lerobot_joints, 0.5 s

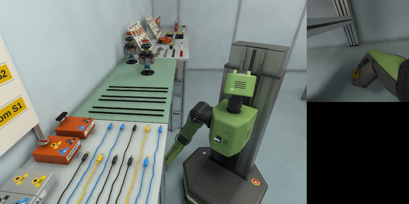R joints -15 23 52 18 88, 355 -375 42, 58 43 -69, 59 -80 0, 18, tips 16 23 124, 15 69 125, 7 43 64, -10 42 57. Torso joints 160. Base. Camera 867 267 1303, -60 -62 -51, -70 71 -4
{"j1.pos": -14.7, "j2.pos": 23.2, "j3.pos": 51.8, "j4.pos": 17.7, "j5.pos": 87.6, "grip.pos": 19, "thumb_x.pos": 15.6, "thumb_y.pos": 22.6, "thumb_z.pos": 124.1, "index_x.pos": 14.7, "index_y.pos": 68.6, "index_z.pos": 125.3, "middle_x.pos": 6.7, "middle_y.pos": 43.4, "middle_z.pos": 64.4, "ring_x.pos": -9.8, "ring_y.pos": 41.7, "ring_z.pos": 56.7, "t1.pos": 159.9, "forward.pos": 0.0, "left.pos": 0.0, "turn_left.pos": 0.0}

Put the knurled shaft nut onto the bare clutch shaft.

{"j1.pos": -19.4, "j2.pos": 25.7, "j3.pos": 61.8, "j4.pos": 12.7, "j5.pos": 90.0, "grip.pos": 4, "thumb_x.pos": 17.3, "thumb_y.pos": 44.3, "thumb_z.pos": 118.2, "index_x.pos": 17.8, "index_y.pos": 48.5, "index_z.pos": 119.2, "middle_x.pos": 6.7, "middle_y.pos": 44.6, "middle_z.pos": 62.6, "ring_x.pos": -9.8, "ring_y.pos": 42.2, "ring_z.pos": 55.7, "t1.pos": 160.0, "forward.pos": 0.1, "left.pos": 0.0, "turn_left.pos": 0.0}
